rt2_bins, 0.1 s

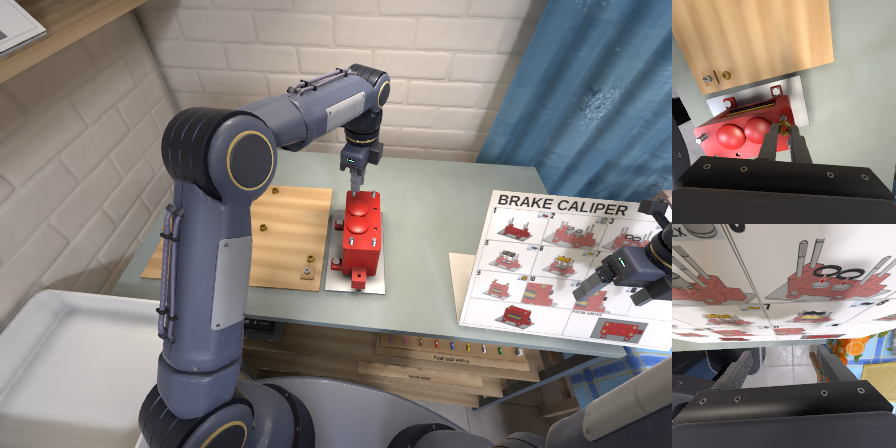R 383 -420 967, 0 1 -100, 12 -99 -1, 92. L 563 70 988, 0 0 -100, 98 -20 0, 16. Base. Head 12 50. Camera 48 14 1461, 62 13 -77, 20 -98 0

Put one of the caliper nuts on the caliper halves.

0 128 128 128 128 128 128 42 128 129 127 128 128 128 254 128 128 128 128 128
